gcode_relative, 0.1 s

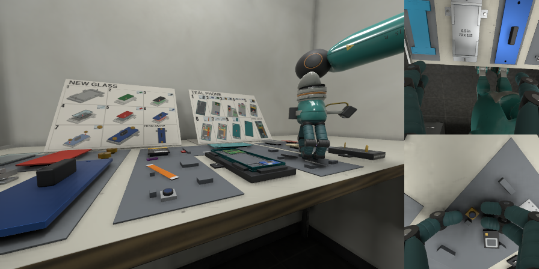R 404 -420 1, 0 0 -100, -71 70 0, 23, tips 0 -21 129, 12 20 130, -12 20 131. L 367 217 214, 0 0 -100, 0 -100 0, 126, tips 0 75 145, 12 -74 147, -12 -74 147. Base. Camera 178 -33 89, 93 -36 -8, -36 -93 0

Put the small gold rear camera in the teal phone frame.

T1 G91 G1 X0.0 Y0.0 Z0.0 A0.0 B0.0 C0.0 S12.8
